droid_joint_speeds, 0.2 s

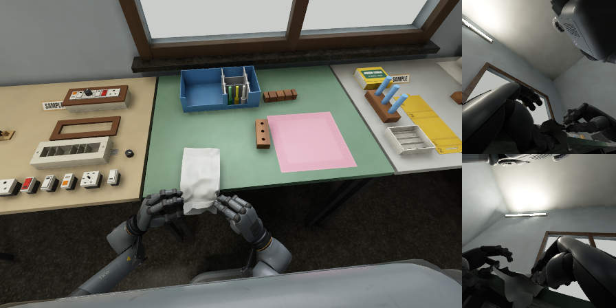R joints -24 21 -48 93 1 60 2, 342 7 789, 70 70 -11, 15 1 99, 0, tips 15 38 125, 24 50 125, 6 50 125, -13 42 60. L joints -8 36 -44 75 -5 85 42, 349 117 785, 21 -98 -4, -20 0 -98, 64, tips 17 -7 124, 27 -86 125, 6 -87 125, -13 -40 67. Torso joints 619. Base. Camera 121 -7 1362, 56 -5 -83, -9 -100 0

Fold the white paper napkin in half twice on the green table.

[0.00, 0.00, 0.00, 0.00, 0.00, 0.00, 0.00, 1.00, 0.000, 0.000, 0.000, 0.000, 0.000, 0.000, 0.000, 0.000, 0.000, 0.000, 0.000, 0.000, -0.02, 0.03, 0.02, 0.02, 0.01, 0.02, 0.01, 0.34, 0.000, 0.000, 0.000, 0.000, 0.000, 0.000, 0.000, 0.000, 0.000, 0.000, 0.000, 0.000, 0.000, 0.000, 0.000, 0.00]
